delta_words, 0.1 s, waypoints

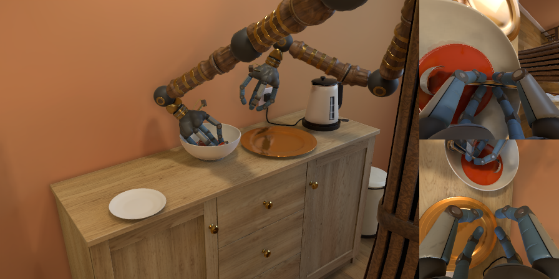R 164 545 1628, -43 90 -5, 7 9 99, 46, tips 0 -33 179, 33 0 179, 0 33 179, -33 0 179. L 5 658 1463, 68 73 -6, 73 -68 7, 26, tips 0 24 178, 22 0 178, 0 -22 178, -23 0 177. Camera 1526, -1 40 92, 100 3 0

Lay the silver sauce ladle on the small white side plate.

R right 0 tipaway 0 open 1t500500500i500500500m500500500r500500500 L near 1 cw 1 tipright 1 open 4t500501501i503500501m500497501r498500501
